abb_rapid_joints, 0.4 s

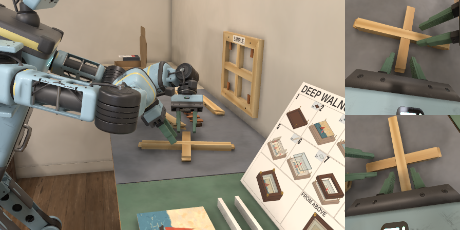R joints 106 34 -90 117 -134 93 96, 532 -145 38, 55 -15 -82, -25 -97 1, 42. L joints 90 -3 -45 50 -104 87 -65, 595 -75 36, -15 -61 -77, -97 25 0, 42. Torso joints 419. Base. Camera 308 -1204 459, 20 93 -30, 98 -20 1
T_ROB_R: MoveAbsJ [105.6,34.2,-90.1,116.5,-134.0,93.0,96.0], vmax, fine, tool0;
T_ROB_R: g_MoveTo 42.1;
T_ROB_L: MoveAbsJ [90.3,-2.6,-45.2,50.0,-103.8,86.8,-65.2], vmax, fine, tool0;
T_ROB_L: g_MoveTo 42.0;
Set_torso [418.9];
Set_base [0.0,0.0,0.0];

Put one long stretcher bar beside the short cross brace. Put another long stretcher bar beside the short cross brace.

T_ROB_R: MoveAbsJ [108.7,34.2,-87.3,119.7,-129.4,97.4,96.6], vmax, fine, tool0;
T_ROB_L: MoveAbsJ [92.2,-1.8,-41.9,51.8,-104.2,91.2,-63.4], vmax, fine, tool0;
